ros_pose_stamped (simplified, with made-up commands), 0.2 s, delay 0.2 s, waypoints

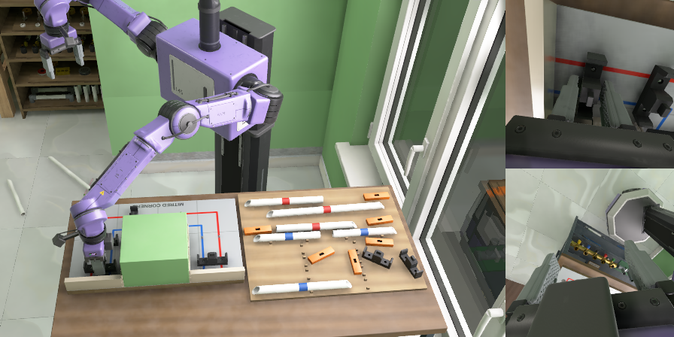R 384 -289 332, 0 0 -100, -100 0 0, 94. L 659 184 43, 0 0 -100, -66 -75 0, 33. Base. Camera 1127 1106 1349, -55 -47 -69, -67 74 4
right_pose: {position: {x: 0.3843, y: -0.2893, z: 0.3320}, orientation: {x: -0.708, y: 0.706, z: -0.001, w: 0.000}}
right_gripper: {position: 0.0940}
left_pose: {position: {x: 0.6591, y: 0.1837, z: 0.0427}, orientation: {x: -0.935, y: 0.355, z: -0.002, w: 0.000}}
left_gripper: {position: 0.0327}
base: {forward: 0.0000, left: 0.0000, turn_left: 0.000}

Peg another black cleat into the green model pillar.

right_pose: {position: {x: 0.3840, y: -0.2892, z: 0.3324}, orientation: {x: -0.708, y: 0.706, z: -0.001, w: 0.000}}
left_pose: {position: {x: 0.6588, y: 0.1837, z: 0.0712}, orientation: {x: -0.936, y: 0.351, z: -0.002, w: -0.003}}
